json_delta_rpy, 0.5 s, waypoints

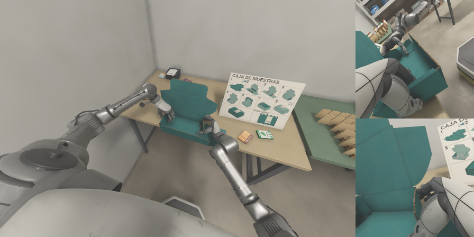R 628 44 815, 19 82 -54, 97 -8 22, 101, tips 9 -8 133, 25 109 136, 7 111 135, -11 111 132. L 588 276 822, 0 0 -100, 2 100 0, 24, tips 16 -33 133, 23 -73 135, 7 -73 135, -11 -72 131. Base. Camera 125 27 1438, 61 22 -76, 33 -94 0

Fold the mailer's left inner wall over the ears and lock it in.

{"right": {"position": {"x": 0.6, "y": 1.5, "z": -8.1}, "rotation": {"roll": -0.5, "pitch": -1.8, "yaw": -0.3}, "grip": 0.84, "thumb": {"thumb_x": 0.8, "thumb_y": 3.1, "thumb_z": 1.1}, "index": {"index_x": 0.0, "index_y": -1.0, "index_z": 1.0}, "middle": {"middle_x": 0.0, "middle_y": 0.3, "middle_z": -0.7}, "ring": {"ring_x": 0.0, "ring_y": 0.8, "ring_z": -0.1}}, "left": {"position": {"x": 0.3, "y": 0.6, "z": -1.6}, "rotation": {"roll": 0.0, "pitch": 0.1, "yaw": 0.0}, "grip": 0.40, "thumb": {"thumb_x": -1.6, "thumb_y": 9.8, "thumb_z": 1.1}, "index": {"index_x": 1.6, "index_y": -6.1, "index_z": 0.4}, "middle": {"middle_x": 0.3, "middle_y": -7.5, "middle_z": 0.1}, "ring": {"ring_x": 0.0, "ring_y": -7.2, "ring_z": 0.3}}, "base": {"forward": 0.0, "left": 0.1, "turn_left": 0.0}}
